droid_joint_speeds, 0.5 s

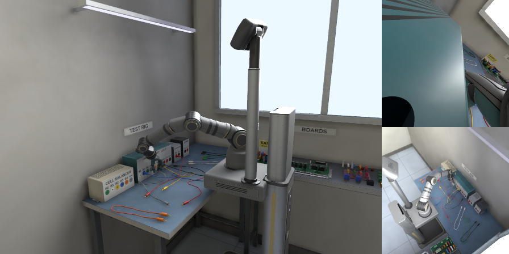R joints -40 62 -26 65 -7 74 133, 530 125 47, 10 3 -99, -25 -97 -5, 15, tips 11 25 104, 18 53 106, 3 53 105. Torso joints 578. Base. Camera -375 1207 625, 50 -83 -22, -86 -51 -2

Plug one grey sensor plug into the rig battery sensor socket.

[0.00, 0.00, 0.00, 0.00, 0.00, 0.00, 0.00, 0.90, 0.003, 0.012, 0.000, 0.000, -0.010, -0.001, 0.001, -0.011, 0.000, 0.000, 0.000, 0.000, 0.000]
